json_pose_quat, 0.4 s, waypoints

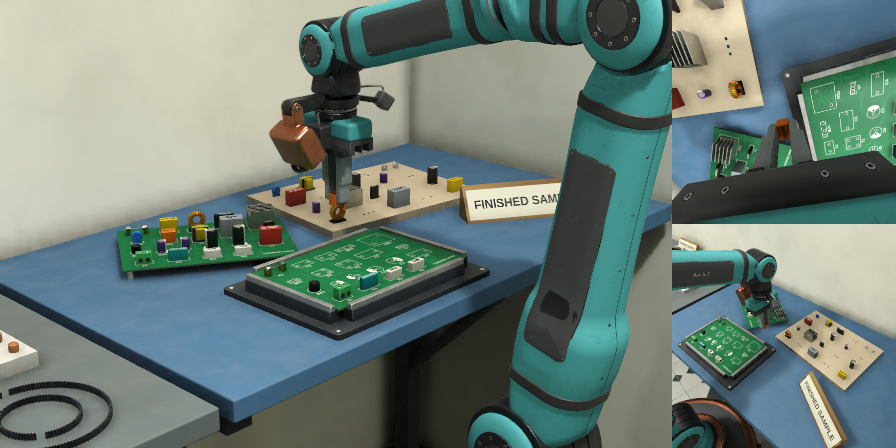R 465 -84 89, 0 -1 -100, -99 13 0, 16. Base. Camera -585 1161 601, 61 -72 -33, -77 -64 -1
{"arm": {"position": [0.465, -0.084, 0.089], "rotation": [0.003, 0.659, -0.752, 0.004], "gripper": 0.016}, "base": [0.000, 0.000, 0.000]}

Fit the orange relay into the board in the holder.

{"arm": {"position": [0.393, 0.029, 0.085], "rotation": [0.001, 0.670, -0.742, 0.001], "gripper": 0.011}}
